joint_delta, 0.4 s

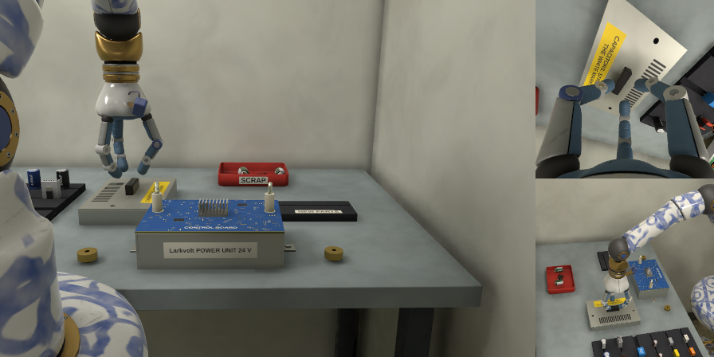R joints -10 37 12 88 -9 56 -83, 550 166 74, 0 0 -100, -31 95 0, 34, tips 0 -25 146, 22 12 146, -21 12 146. Torso joints 468. Base. Camera -151 -278 274, 93 25 -26, 26 -97 2

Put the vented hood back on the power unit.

R502509498506498484500501t500501500i499500500m499500500 B500500500
